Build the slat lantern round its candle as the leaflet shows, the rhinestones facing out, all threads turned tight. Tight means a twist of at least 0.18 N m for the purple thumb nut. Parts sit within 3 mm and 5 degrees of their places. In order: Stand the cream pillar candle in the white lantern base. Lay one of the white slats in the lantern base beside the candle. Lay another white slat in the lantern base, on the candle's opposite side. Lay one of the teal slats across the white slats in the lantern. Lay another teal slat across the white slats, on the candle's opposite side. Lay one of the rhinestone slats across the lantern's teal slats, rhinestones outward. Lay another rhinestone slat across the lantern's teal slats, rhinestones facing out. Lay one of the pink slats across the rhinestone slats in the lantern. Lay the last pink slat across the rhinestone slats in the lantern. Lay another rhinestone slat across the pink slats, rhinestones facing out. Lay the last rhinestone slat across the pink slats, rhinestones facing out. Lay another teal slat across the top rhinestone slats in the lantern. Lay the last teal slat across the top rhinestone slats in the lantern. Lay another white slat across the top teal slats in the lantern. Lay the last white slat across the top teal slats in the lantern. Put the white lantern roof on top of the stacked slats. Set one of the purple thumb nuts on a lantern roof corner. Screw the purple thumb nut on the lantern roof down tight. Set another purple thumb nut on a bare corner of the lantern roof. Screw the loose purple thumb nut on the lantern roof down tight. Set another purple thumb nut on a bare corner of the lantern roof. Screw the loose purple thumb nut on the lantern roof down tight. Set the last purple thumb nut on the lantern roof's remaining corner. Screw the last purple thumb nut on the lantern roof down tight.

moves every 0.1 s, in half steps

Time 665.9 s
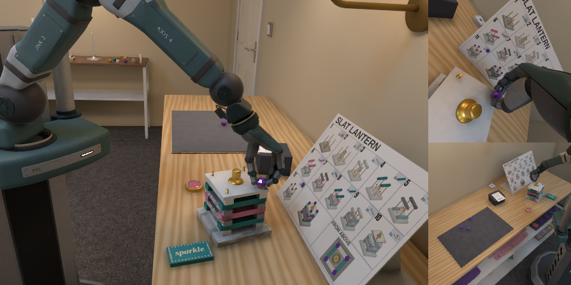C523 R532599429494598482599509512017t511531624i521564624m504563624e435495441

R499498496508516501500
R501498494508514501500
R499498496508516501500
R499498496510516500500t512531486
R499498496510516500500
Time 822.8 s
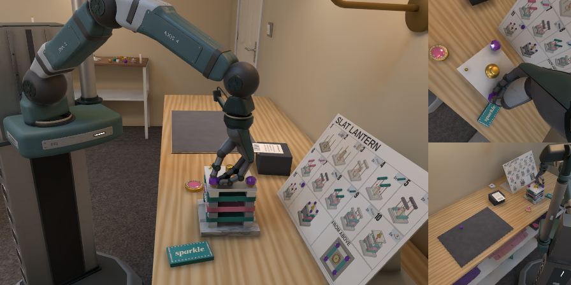C523 R507597427441580490579559512009t514536625i521559625m504560625e440507461

R492508489501562502500
R490508490501562502500
R489508491501562502500
R490508493501562502500
R488508494501566502500
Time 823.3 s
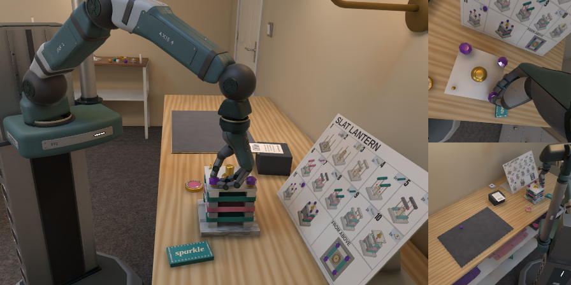C523 R507597426445580523574559468009t514536625i521559625m504560625e439507458

R486508490501586502500
R483508490501608502500
R480508492501618502500
R479508498501620502500
R480508502501618502500
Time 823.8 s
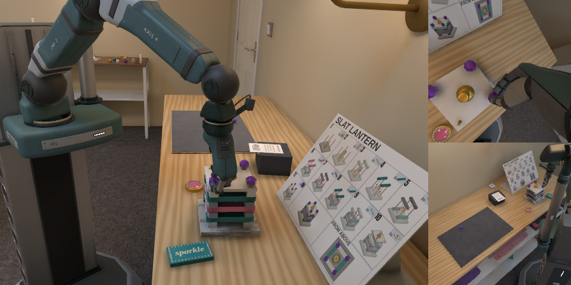C523 R505597424487580559518560422009t514536625i521559625m504560625e433502458

R482508506501616502500
R484508509501614502500
R486508512501612502500
R489508515501610502500
R492508516500608500500
